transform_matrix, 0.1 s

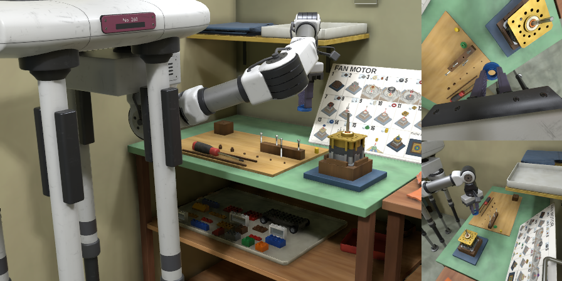R 656 -195 988, -1 0 -100, -48 -88 0, 23. Base. Camera -696 -983 1309, 73 62 -27, 64 -77 -2
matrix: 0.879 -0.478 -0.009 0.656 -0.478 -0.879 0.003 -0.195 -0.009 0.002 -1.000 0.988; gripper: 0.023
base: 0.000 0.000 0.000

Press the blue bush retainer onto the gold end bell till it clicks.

matrix: 0.878 -0.478 -0.007 0.660 -0.478 -0.878 -0.001 -0.250 -0.005 0.005 -1.000 1.004; gripper: 0.015
